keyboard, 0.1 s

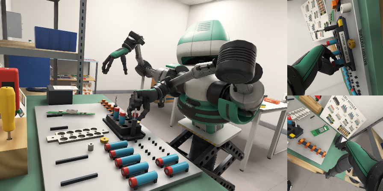R -132 128 971, 1 100 0, -85 0 -53, 96, tips 15 -12 123, 21 106 124, 4 106 125, -13 107 122, -28 104 102. L 0 239 633, -12 50 -86, 99 1 -13, 6, tips 15 -32 124, 16 -62 125, 6 -45 63, -10 -43 56, -22 -41 51. Base. Camera 313, 3 24 97, 99 -13 0

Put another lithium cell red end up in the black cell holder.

L> f1 x6
